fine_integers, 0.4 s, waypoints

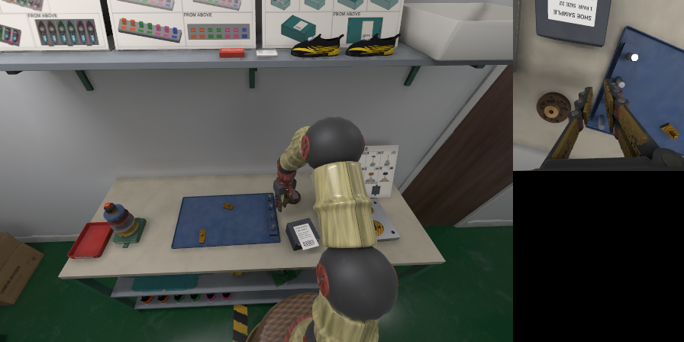R 573 -126 116, -1 0 -100, -16 99 0, 21. Base. Camera 56 166 950, 67 -21 -72, -30 -95 0
57265,-12568,11613,2463,-31239,-24,2077,0,0,0

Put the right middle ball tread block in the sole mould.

64891,349,11545,-4482,-31017,-47,2077,19,11,0
